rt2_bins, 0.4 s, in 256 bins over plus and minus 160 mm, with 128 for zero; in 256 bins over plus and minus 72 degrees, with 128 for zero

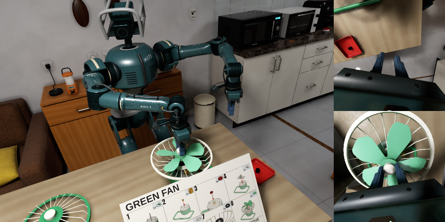R 571 -104 165, 0 0 -100, -95 32 0, 31. L 543 229 195, 0 1 -100, -77 63 0, 28. Base. Camera 1110 -497 759, -72 46 -52, 58 81 -9

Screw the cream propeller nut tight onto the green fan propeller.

0 128 128 129 128 127 159 161 128 128 128 128 128 128 189 128 128 128
